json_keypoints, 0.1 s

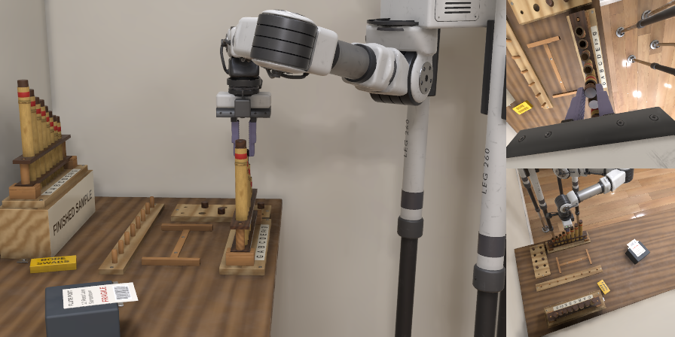R 505 -172 970, 0 0 -100, -94 33 0, 21. Base. Camera 898 1299 1308, -26 -93 -24, -96 27 -1
{"arm": {"points": [504.8, -171.7, 1090.2, 524.5, -178.9, 970.3, 485.8, -165.3, 970.1]}, "base": [0.0, 0.0, 0.000]}

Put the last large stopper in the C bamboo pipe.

{"arm": {"points": [503.6, -171.7, 1083.2, 522.1, -178.3, 963.3, 486.2, -165.7, 963.1]}}
